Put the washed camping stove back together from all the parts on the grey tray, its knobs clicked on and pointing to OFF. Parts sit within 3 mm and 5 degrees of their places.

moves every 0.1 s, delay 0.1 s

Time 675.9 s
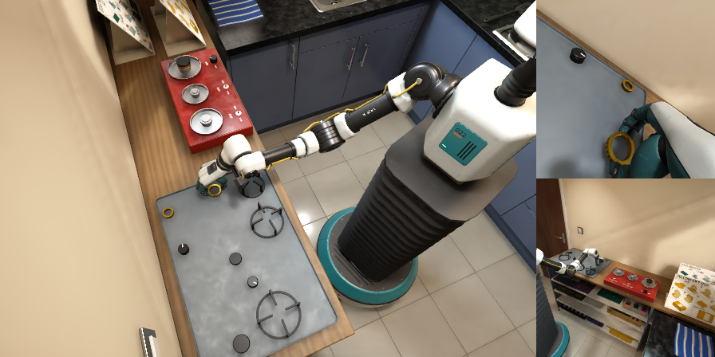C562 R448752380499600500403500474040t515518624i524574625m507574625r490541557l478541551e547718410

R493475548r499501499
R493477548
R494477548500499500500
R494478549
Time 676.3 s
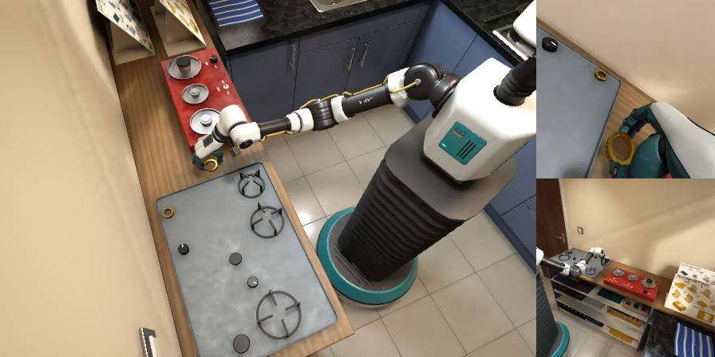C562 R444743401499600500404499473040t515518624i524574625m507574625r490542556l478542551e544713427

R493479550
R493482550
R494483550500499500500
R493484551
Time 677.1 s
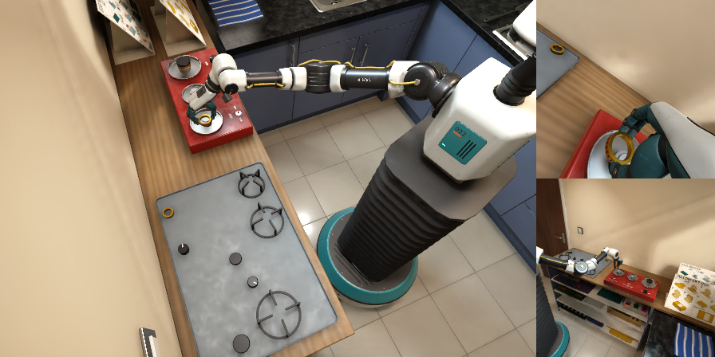C562 R437732443500600500404500471040t515518624i524574625m507574625r490542556l478542551e540693451

R499506515
R501505506
hold
hold
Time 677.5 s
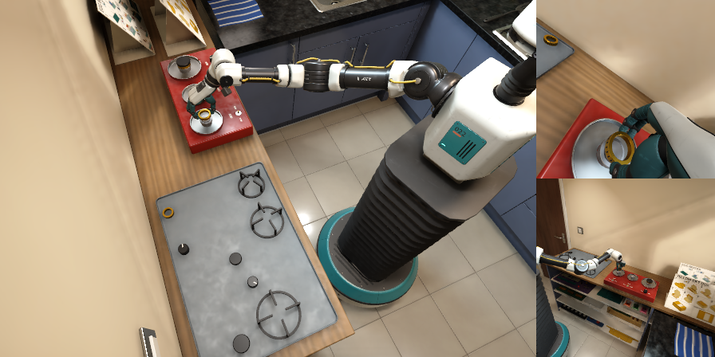C562 R436734449500600500405500470040t515518624i524574625m507574625r490542556l478542551e539691450

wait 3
R503498499
hold
hold
R503497499
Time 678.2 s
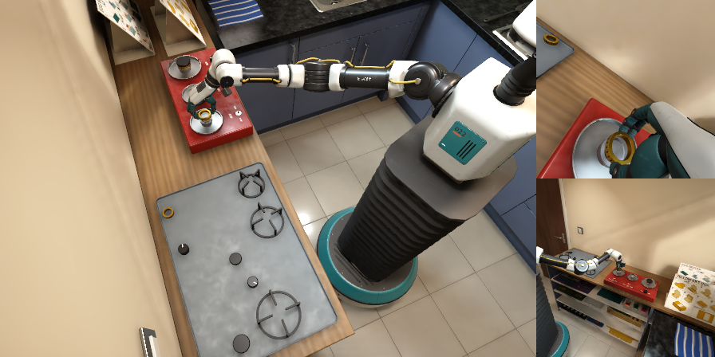C562 R436734449500600500405500470040t515518624i524574625m507574625r490542556l478542551e539691450

hold
R503498499
R502501500
R501505500
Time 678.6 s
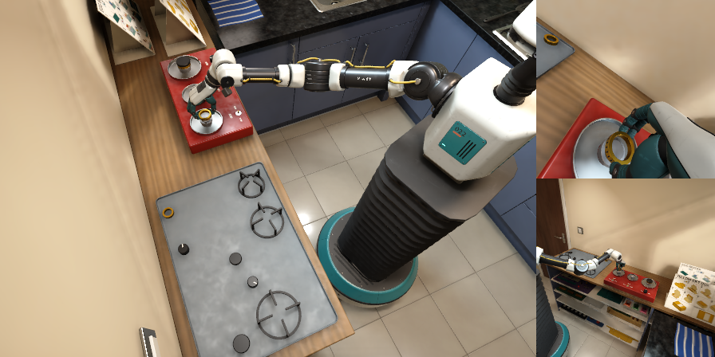C562 R436734449500600500405500470040t515518624i524574625m507574625r490542556l478542551e539691451

R501506500
R502505499
R503504499
R503504500
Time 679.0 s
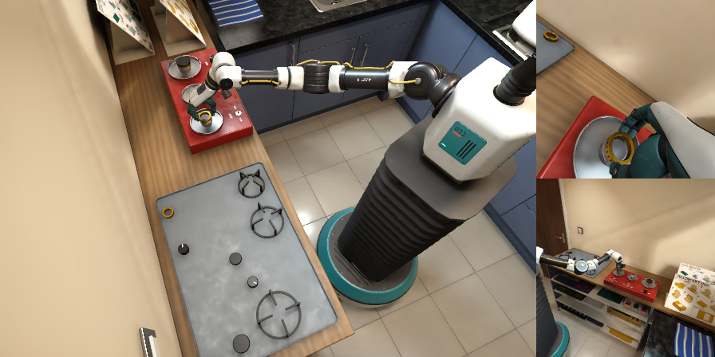C562 R436737449500600500405500470040t515518624i524574625m507574625r490542556l478542551e539692449

R503502500
hold
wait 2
Rt500509499i500496499m500496499
Rt501500500i500499500m500499500
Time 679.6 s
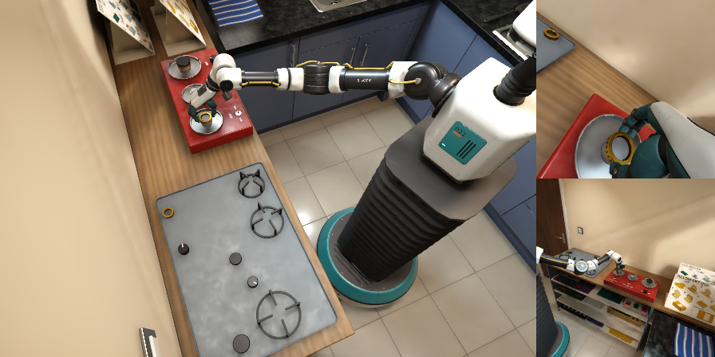C562 R436739449500600500405500470040t515518624i524574625m507574625r490542556l478542551e539693449

Rt500498500i500502500m500502500
R503498499t500496500i500504500m500504500
Rt500495500i500506500m500507500r500499502l500499501
Rt500496500r501497503l501498505
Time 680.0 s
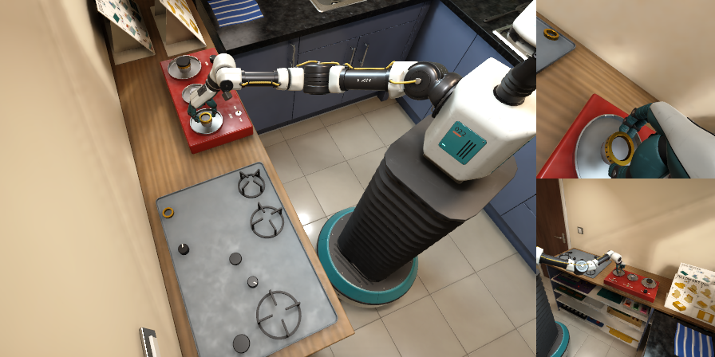C562 R436739449500600500405500470046t515515624i524576625m507576625r490542556l478542551e539693449

Rt500499500m500503500r500499506l500499504
Rr500500504l501498504
R503492499r500500503l501499504
R503482497r500500502l501499504
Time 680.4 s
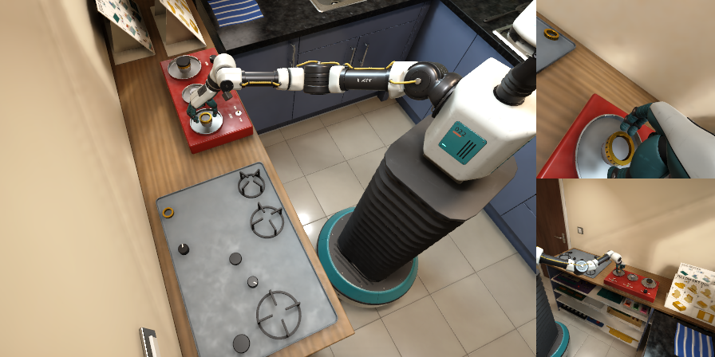C562 R436739449500600500405500470053t515512624i524581625m507581625r490540562l478540555e539693449

R506477487500499500500t500505500i500495500m500495500r500500504l500500503
R512481468500496500500
R517490454500495500500t500501500i500499500m500499500
R519496449500494500500t500505500i499498500m500498500r500501500
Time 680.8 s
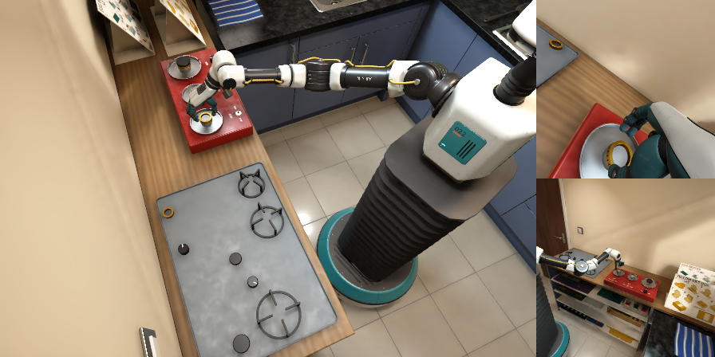C562 R438732443500600500405500468046t515516625i524577625m507577625r490540565l479539559e541692452

R518499448500494500500t499500500i499500500m500499500r500500501
R517500448499494500500t500506499i500496500m500496499r500500499l500500499
R517501448499494500500t499500500i500499500m500499500r500499500l501500500
R517501448500494500500t500499500
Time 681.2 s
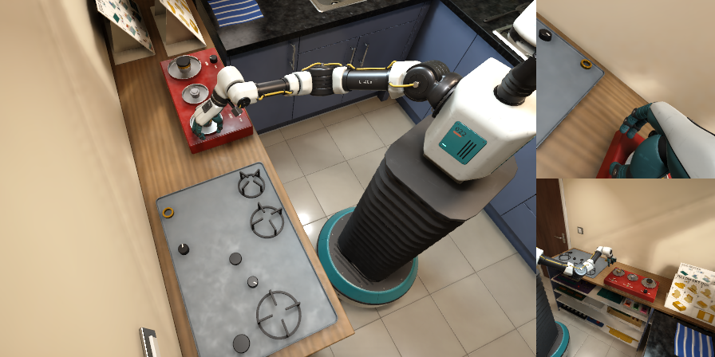C562 R445732421500600500408500460042t515519624i523576625m507575625r490540566l478539559e544698452

R517501448500494500500t500498500l500500501
R517501448500493500500
R517501449500494500500
R517502448500494500500
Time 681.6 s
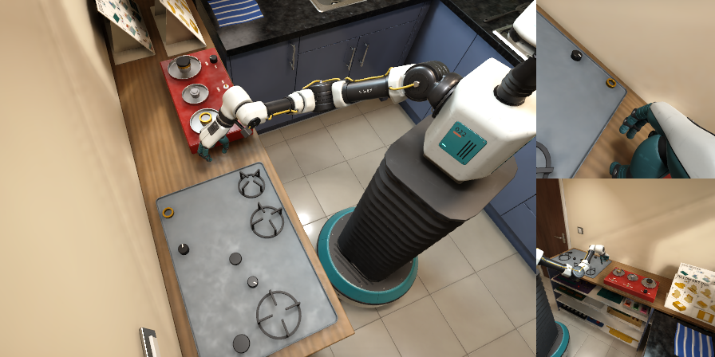C562 R452733400499600500412500452042t515518624i523575625m507575625r490540566l479539560e544708441

R517502448500494500500
R517502449500494500500
R517503449500494500500
R517504449500494500500
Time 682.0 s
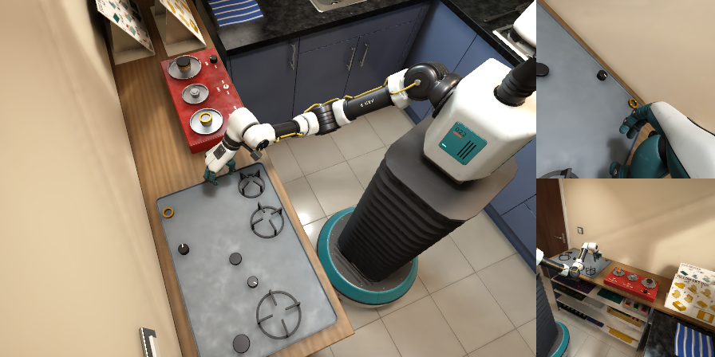C562 R459734378499600500417500445042t515518624i523575625m507575625r490540566l478539560e546716423

R517504450500494500500
R518504449500494500500
R518504449500494500500
R518504449500494500500
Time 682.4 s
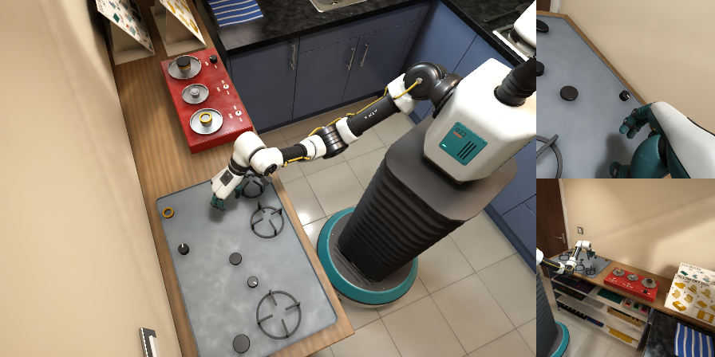C562 R465737356500600500422500437042t515518624i523575625m507575625r490540566l478539560e550720403

R517505450500494500500
R517506450500494500500
R517508449500494500500
R517510450500494500500
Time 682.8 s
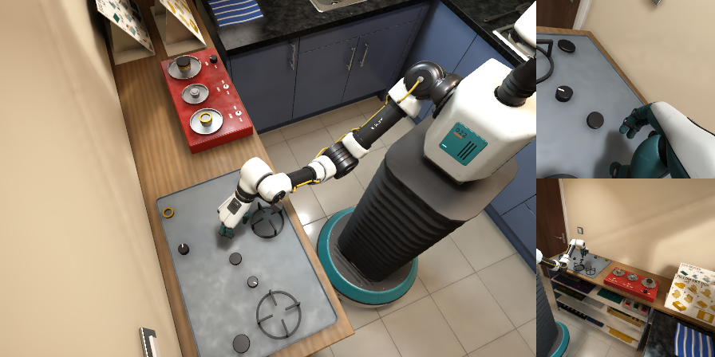C562 R472740335500600500428500431042t515518624i523575625m507575625r490540566l478539560e555720385

R517512451499494501500
R516511451499494501500
R516511454500495500500
R514511459500496500500
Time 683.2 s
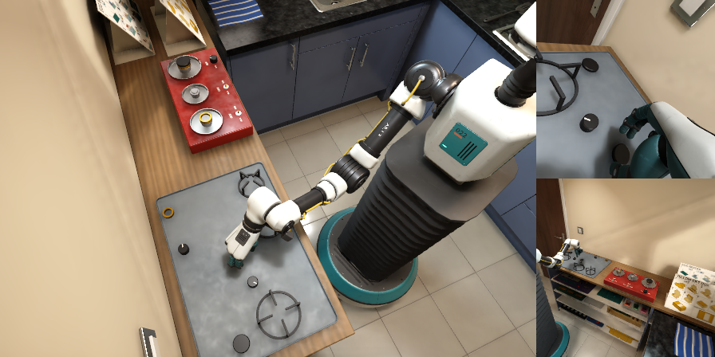C562 R479745313500600500434500425042t515518624i523575625m507575625r490540566l478539560e560716371

R511512469500496501500
R507511481
R504508492499499500500
hold
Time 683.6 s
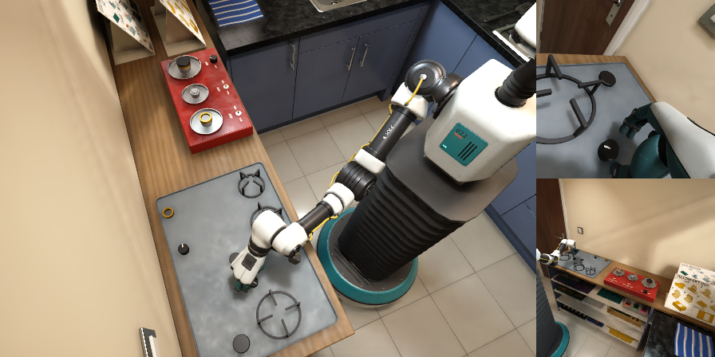C562 R483751300500600501439500421042t515518624i523575625m507575625r490540566l478539560e563712363

R502500500
hold
hold
R501498500
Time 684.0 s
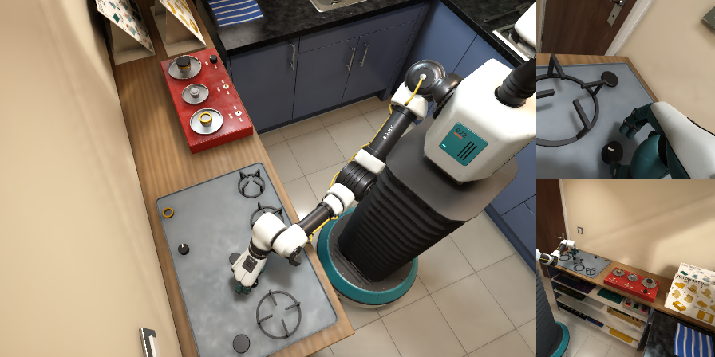C562 R484752299500600500439500421042t515518624i523575625m507575625r490540566l478539560e563712363

hold
R500498501
R500498501
hold
hold
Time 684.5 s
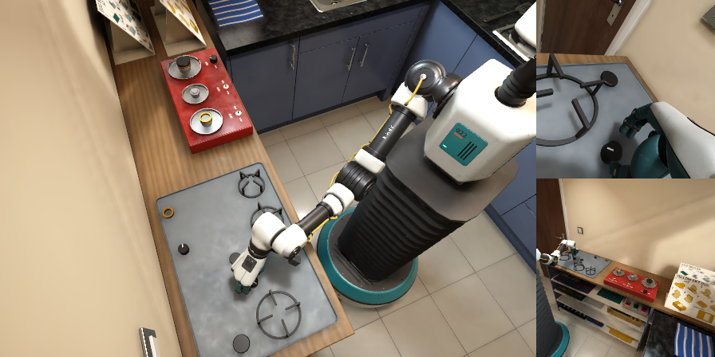C562 R483752299500600500439500421042t515518624i523575625m507575625r490540566l478539560e562712363

R502505500
R502511500
R502514501
R501512501
R502509500
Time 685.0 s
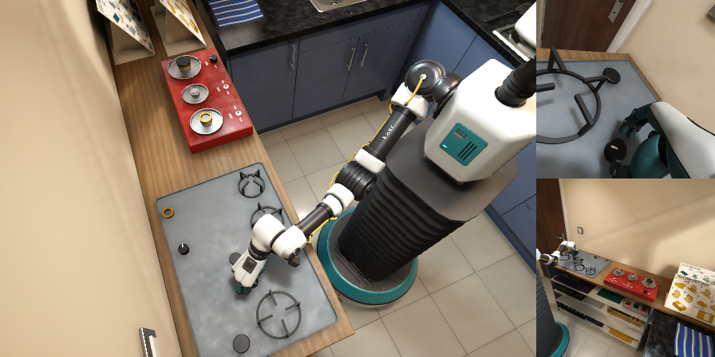C562 R483756299500600500439500421042t515518624i523575625m507575625r490540566l478539560e563712364

R502506500
hold
hold
Rt500505500i500495500m500495500
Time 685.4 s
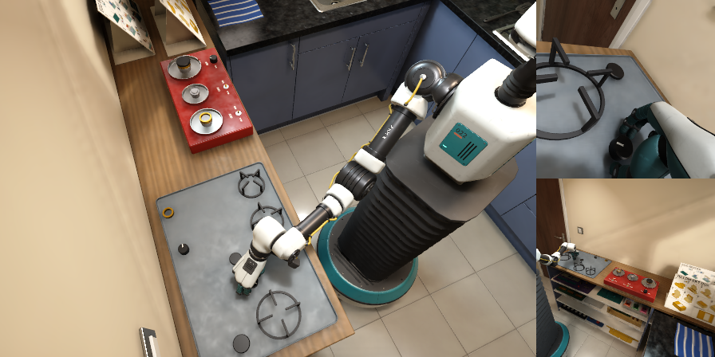C562 R483760300500600500439500421042t515518624i523575625m507575625r490540566l478539560e563713364

hold
Ri500495500m500495500
Rt500504500i500495500m500495500
Ri500495500m500495500
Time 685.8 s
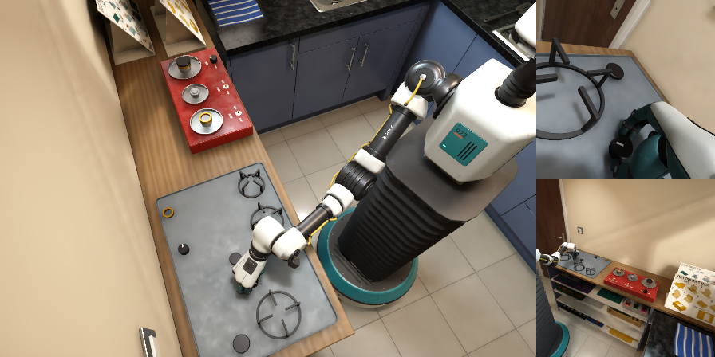C562 R483760300500600500439500421033t515522624i523570625m507570625r490540566l478539560e563713364

Rt500504500i500495500m500495500
Rt500502500i500499500m500499500
Rt501510498i500497499m499497498r500501498l501501498
Rt501516496i499494498m499494497r500500497
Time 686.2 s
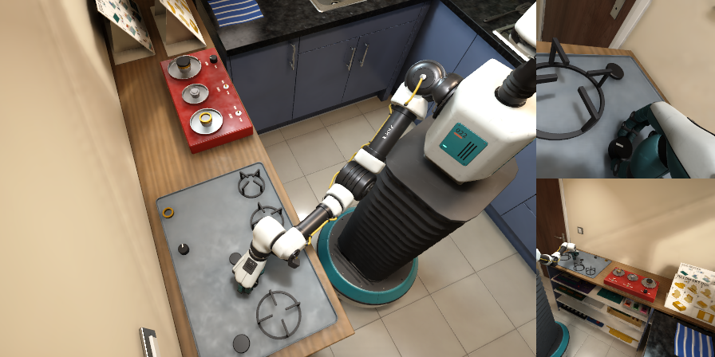C562 R483760300500600500439500421029t515523625i524567626m507567626r490540566l478539560e563713364

Rt501517496i499492498m500493497r500500497l501500497
Rt501517496i499491498m500491498r500500497l501500497
Rr500500497
Rm500491497r500500497l500500498
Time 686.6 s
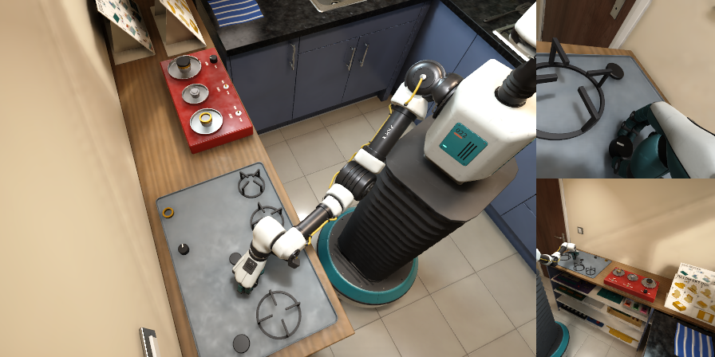C562 R483760300500600500439500421026t515526624i524566625m506566625r490540562l479540556e563713364

Rr500500497l500500498
hold
R501497500r500501497l500501498
R501487502500501500500
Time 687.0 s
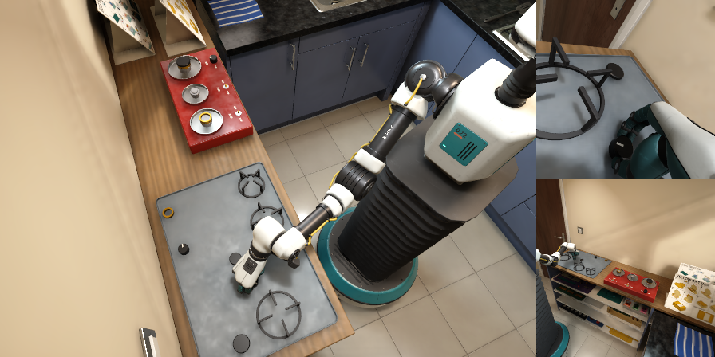C562 R483760300500600500439500421026t515525624i524566625m507566625r490540559l479540554e563713364

R501477506500503500500
R499472521500509500500m499492497r499501499l500501498
R498474537501515500500
R497476547501518500500
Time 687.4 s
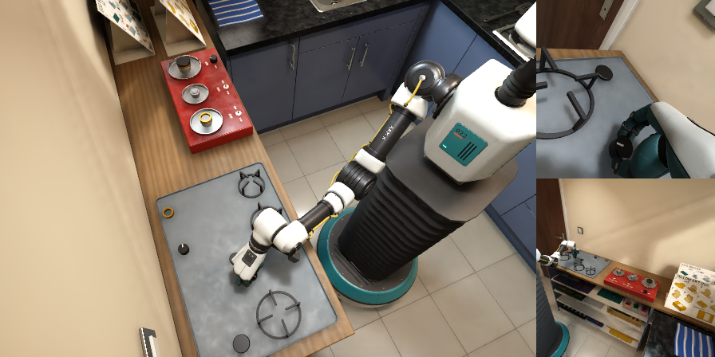C562 R483751306500600500432500427026t515525624i524566625m506566625r490541557l478541552e564715365

R497478549500519500500r500502499
R496479549500520500500
R496480548501520500500
R496483547501519500500
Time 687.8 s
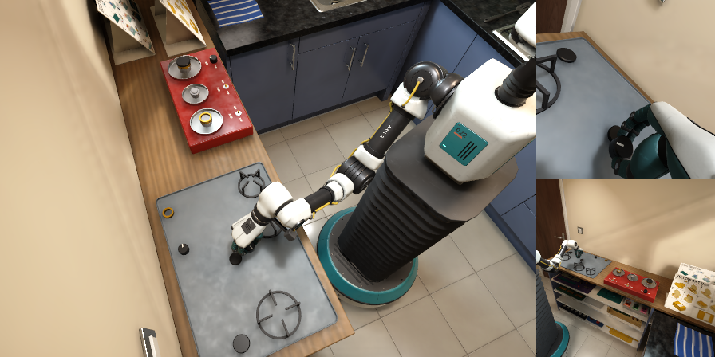C562 R481742326500600499414499449025t515525624i524566625m506566625r490543556l478541551e566722374

R497486548500519500500
R497490548500519500500
R496493547501519499500
R496494548501520499500
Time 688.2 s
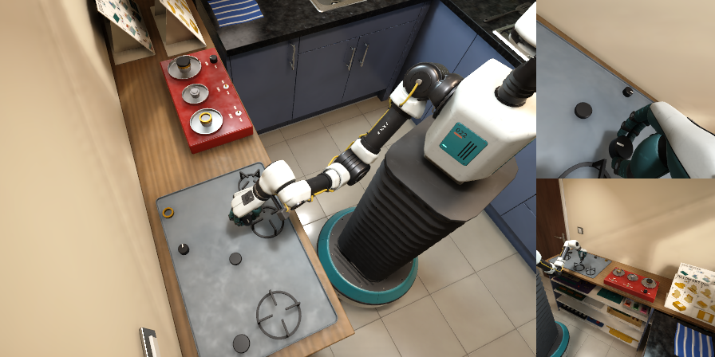C562 R479738346499600499403499474025t515525624i524566625m506566625r490543556l478541551e565727384

R496494547500519500500
R497495547500519500500
R497495547501519500500
R497495546501519500500
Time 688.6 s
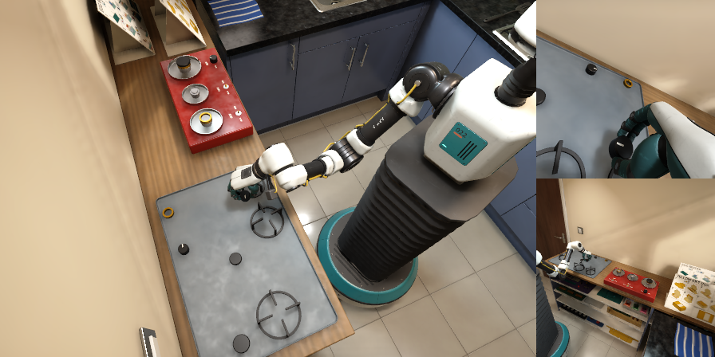C562 R476736367500600499400500503025t515525624i524566625m506566625r490543556l478541551e562729397

R497495547501519500500
R497495547500519500500
R497496547500519500500
R496496547500519500500
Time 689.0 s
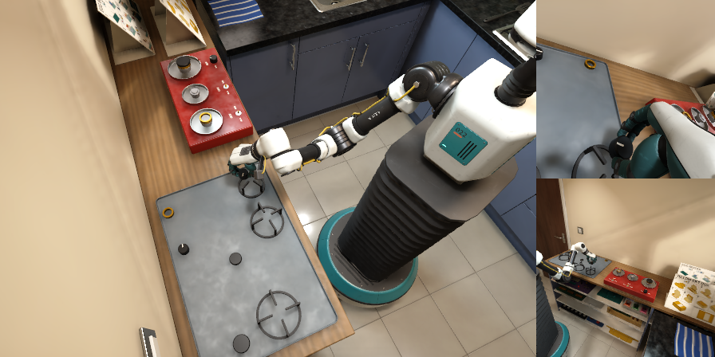C562 R474735387500600499405500530025t515525624i524566625m506566625r490543556l478541551e558728412

R496497547501519500500
R497497547501519500500
R497497546500519500500
R497496547500519500500
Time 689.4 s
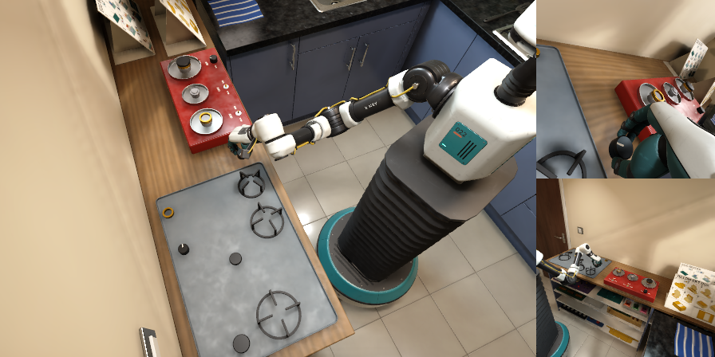C562 R472735407500600500417500555025t515525624i524566625m506566625r490543556l478541551e555723429

R496497547500519500500
R496497547501519500500
R497497546501519500500
R497498547500520500500
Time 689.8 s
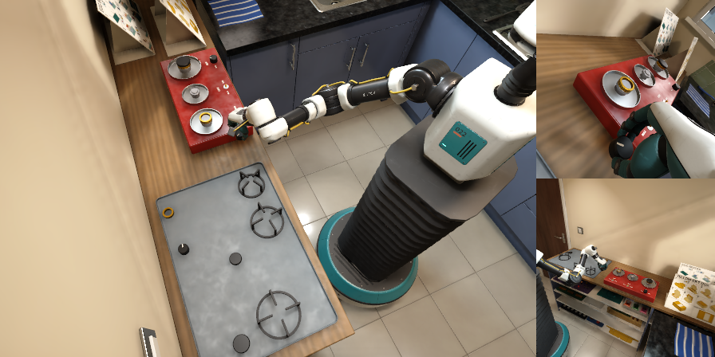C562 R470734427500600500436500576025t515525624i524566625m506566625r490543556l478541551e553714446

R496498547500519500500
R496498546500519500500
R497498545500519500500
R497499542501517500500
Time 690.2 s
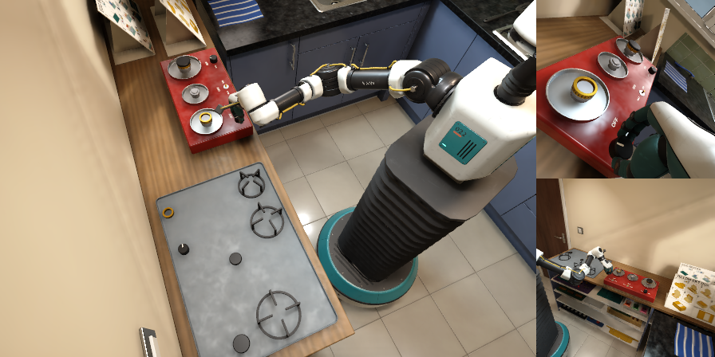C562 R468734447500600499460500592025t515525624i524566625m506566625r490543556l478541551e551702458

R497500536501514500500
R499504524500510500500
R500507514500506500500
R501505505501503500500
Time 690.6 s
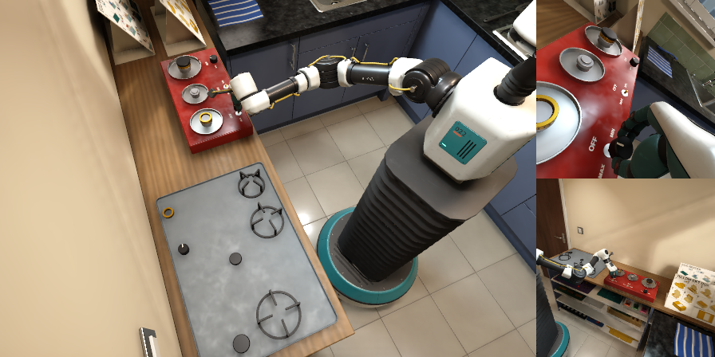C562 R467736461500600499477501597025t515525624i524566625m506566625r490543556l478541551e550696462

hold
hold
hold
hold
hold
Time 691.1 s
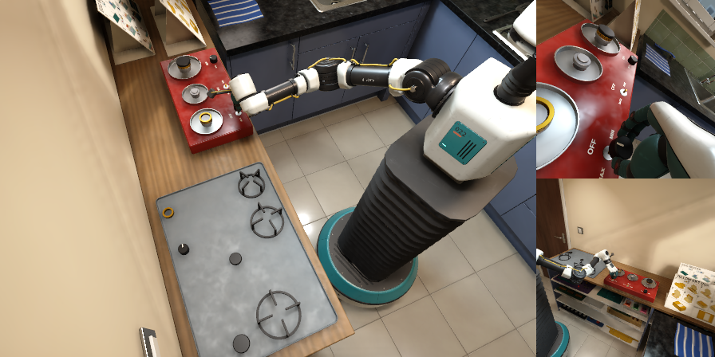C562 R467737462500600500479500598025t515525624i524566625m506566625r490543556l478541551e550698460

R502499499
hold
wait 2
R500502499
R500507499500499500500
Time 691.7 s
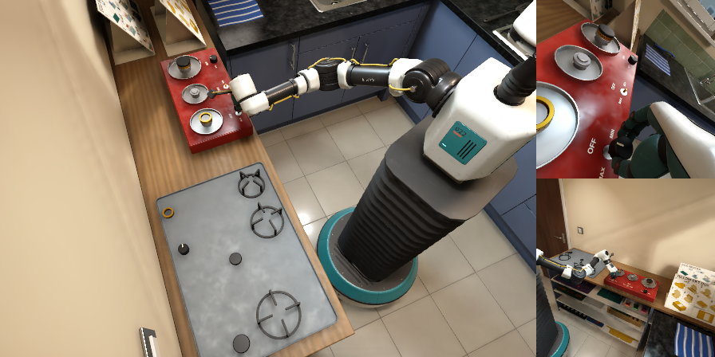C562 R467737462500600500479500598025t515525624i524566625m506566625r490543556l478541551e550698461

R500508499
R501505500
R501503500
R502503500
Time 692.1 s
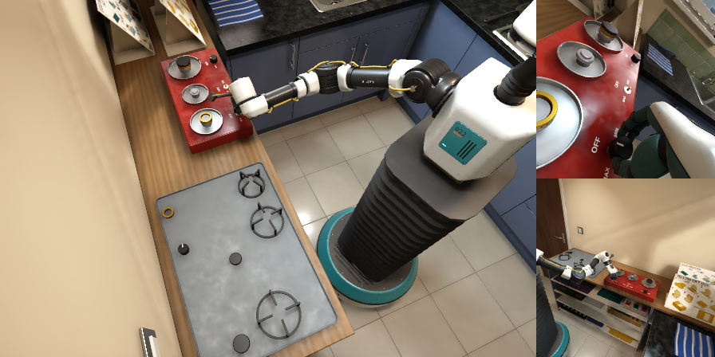C562 R466741462500600500478500598025t515525624i524566625m506566625r490543556l478541551e551700459

R502503499
R501504499
R501503499
R501502499
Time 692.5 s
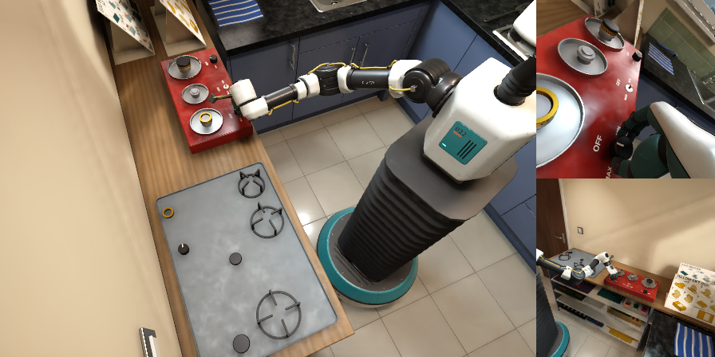C562 R466743462500600500478500598025t515525624i524566625m506566625r490543556l478541551e551702458

hold
R501499500
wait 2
Rt501513497i499494498m500494498
Rt500504499i499498499m500498499
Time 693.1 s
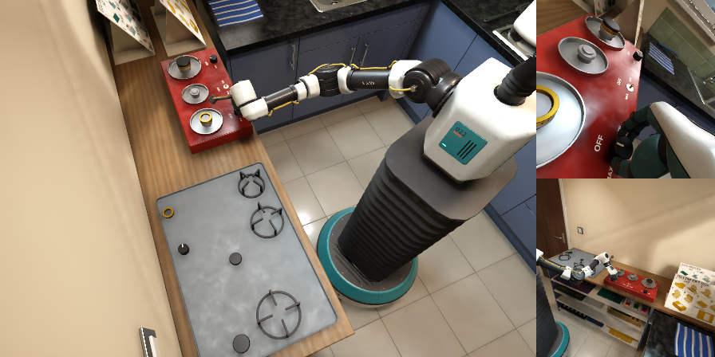C562 R466744462500600500478500598026t515525624i524566625m506566625r490543556l478541551e551702458

Rt500499500i500501500m500501500
Rt500497500i500503500m500503500
Rt500496500i500505500m500505500
Rt500495500i500508500m500507500r500498504l500500503
Rt500497500i500505500m500505500r500499504l500499503
Rt500499500r500498507l501498506
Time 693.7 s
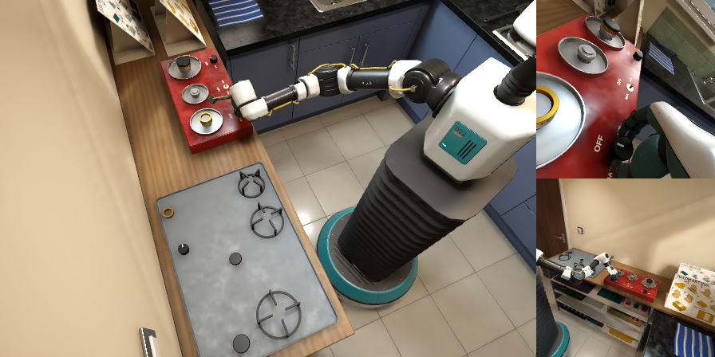C562 R466744462500600500478500598036t515520624i524571625m506571625r490542557l478541551e551702458

Rr500500504l500499503
Rt500501500r500500503
Rr500500502l500500502
Rr500500502
hold
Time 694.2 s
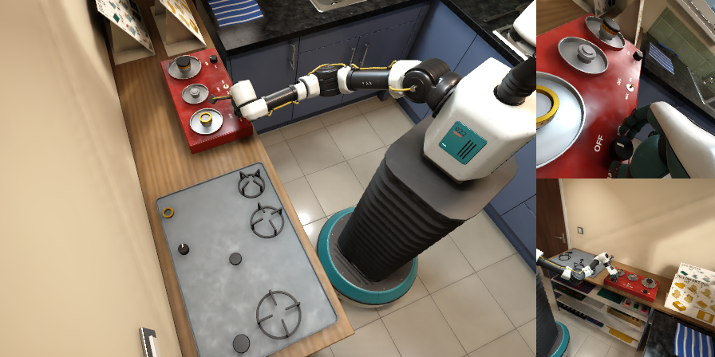C562 R466744462500600500478500598039t515520624i524574625m506574625r490541564l478540557e551702458

R502497499r500499501l501500501
R502493499r500499501l501500501
R502488499
R502486498l500500501
R502486498
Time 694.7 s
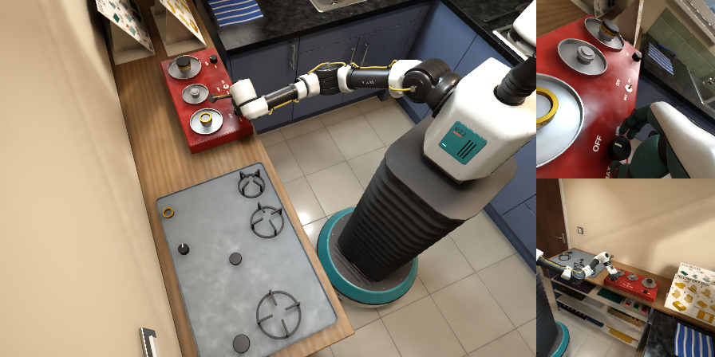C562 R467742462500600500478500598039t515520624i524574625m506574625r490540566l479540559e551701459

R501491499
hold
hold
Rt500506500i500495500m500494500
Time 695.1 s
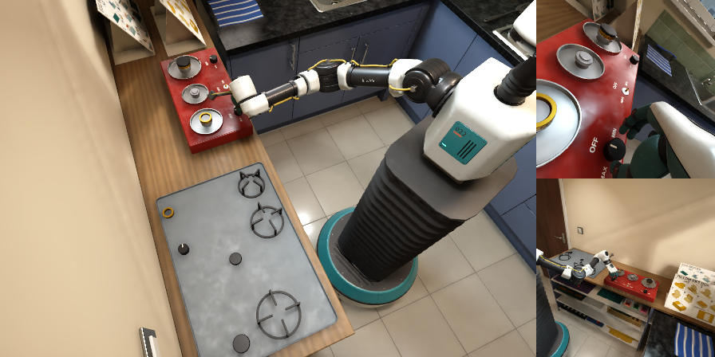C562 R467739461500600500478500598039t515520624i524574625m506574625r490540566l479540559e550699460

Rt500512500i500489500m500488500
Rt500512500i500489500m500488500
Rt500511500i500489500m500489500
Rt501512496i499494498m500494497r500500499l500500499
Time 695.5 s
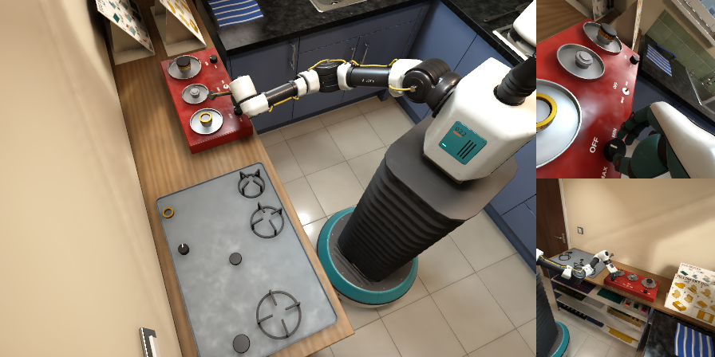C562 R467739461500600500478500598016t515531624i524563625m506562625r490540566l479540559e550699460

Rt500503500i500496500m500497500r500500501l500499500
Rt502514495i499493498m500493497r500500499l500500499
Rt504530484i497483493m499484492r500500497l501500498
Rt500503499i500498499m500498499r500501500l501500500
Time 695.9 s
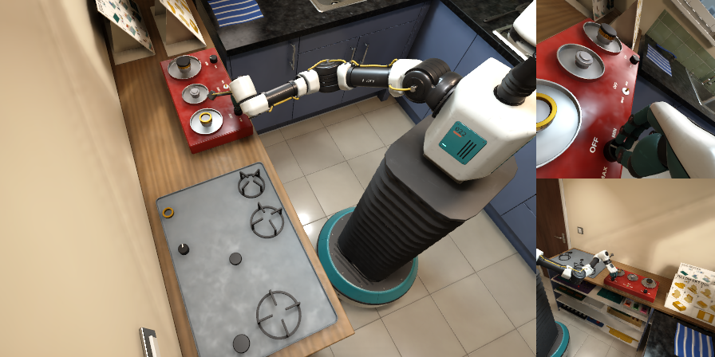C562 R467739461500600500478500598000t516544621i523555624m506554623r490540565l478539559e550699460

Rt501505499i500496499m500498500r500500497l500500498
Rt499490504i501503501m500505503r500500502l500500502
R502500499t499494503i500501501m500503502r500500499l500500499
R502503499t499491503i500502501m500504502r500500502l500500502
R501506499r500500502
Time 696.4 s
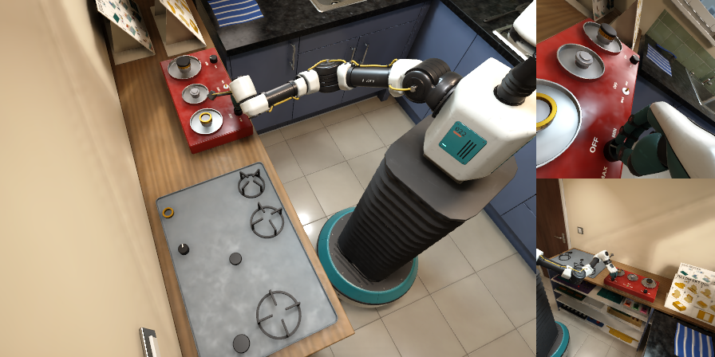C562 R467739461500600500478500598000t515541623i523556625m506555624r490540564l479539558e551699460

R501508500
R501512500i501502501
R501516500t500496501m500502501
R501519499499500499500i501503501
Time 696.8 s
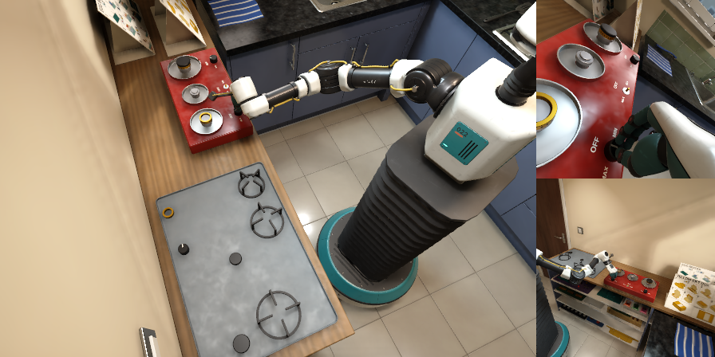C562 R467739461499600501478499598002t515538624i523555625m506556624r490540566l478539559e551700459

R501521499t500496501i501504501m500503501
R501522500i501504501
Rt501495502m501503502
Rt501497501i500503501m500502501
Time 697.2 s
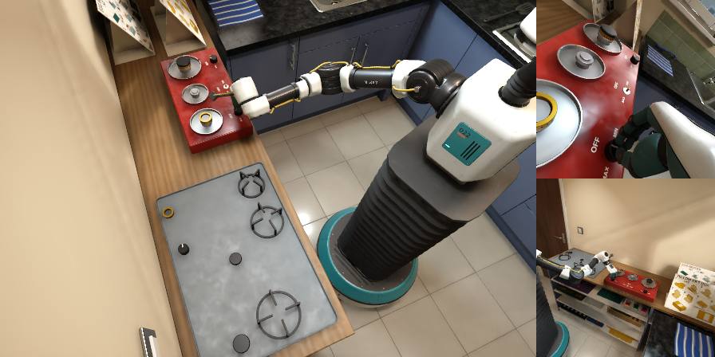C562 R467740461498600500478499598002t514538623i523555625m506556624r490540566l478539560e551701458

Rt501506498i499498499m500497499r500500498l501500499
R501520499t502515495i499494498m500494497r500500497l501500497
R502511499t504521492i498490497m499491496r500500497
R501500499t504525489i498488495m499491495r500500497l501500497
R499488495500496498500t500492503i501505502m500505503r500500502l500500502
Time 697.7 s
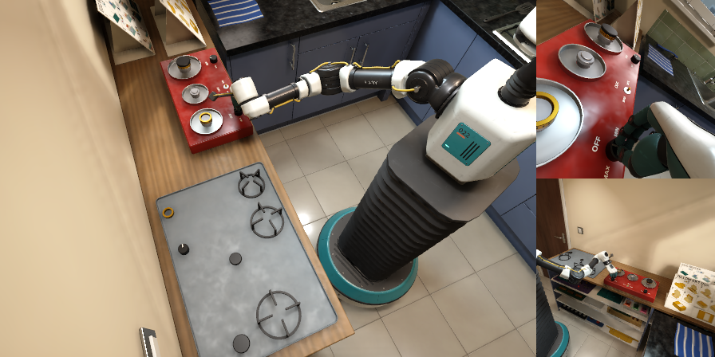C562 R466740461498600500478500598000t515545621i523552623m506552623r490540564l479539557e551701459

R497479490500491500500t501485503i502513502m501512503r500500502l500500502
R496480488501490500500t501474503i502523502m501523503
R496489489501491500500t500471502i500526501m501527501r500500502l500500502
R498497493t500479500m500519500l500500501
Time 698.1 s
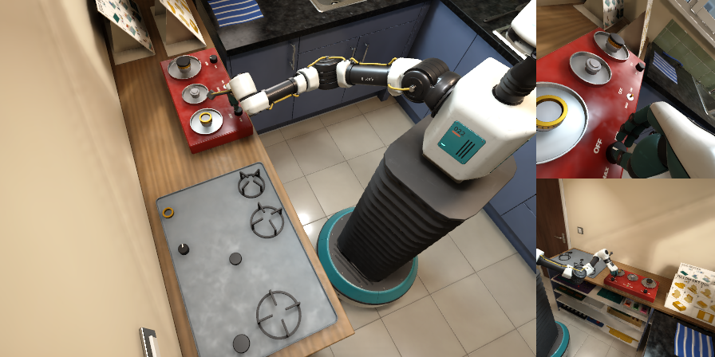C562 R464735459500600500469500595018t515531624i524564625m506564625r490540565l479539558e550697461

hold
R500499500
hold
hold
